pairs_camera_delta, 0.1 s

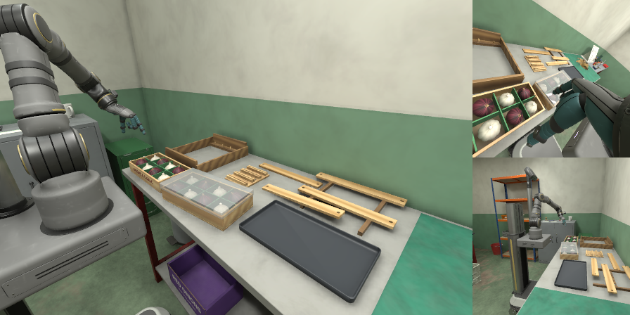R -390 -98 845, 10 84 53, 94 10 -33, 61, tips 13 -11 103, 13 89 104, 5 37 63. Base. Camera 1204, -4 -92 -38

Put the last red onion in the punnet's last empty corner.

position x=+0 y=+4 z=+2 rotation rx=-0.1 ry=+0.1 rz=+0.1 grip=-1 thumb thumb_x=+0 thumb_y=+0 thumb_z=+1 index index_x=+0 index_y=+0 index_z=+0 middle middle_x=+0 middle_y=+0 middle_z=+0 | base forward=+0 left=+0 turn_left=+0.0
